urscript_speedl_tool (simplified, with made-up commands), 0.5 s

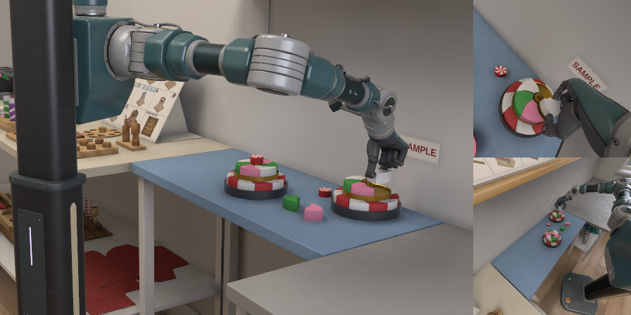R 337 413 1493, -4 100 4, 59 -1 81, 19, tips 17 23 107, 18 68 108, 6 45 63, -10 42 56, -22 41 51. Base. Camera 1307, 1 24 97, 100 -3 0

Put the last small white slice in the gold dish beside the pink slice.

speedl(in_tool([-0.001, -0.003, 0.019, -0.01, -0.02, -0.04]), a=5)
rq_move(245)
set_thumb([0.000, 0.000, 0.000])
set_index([0.000, 0.000, 0.000])
set_middle([0.000, 0.000, 0.000])
set_ring([0.000, 0.000, 0.000])
set_little([0.000, 0.000, 0.000])
set_base([0.000, 0.000, 0.000])
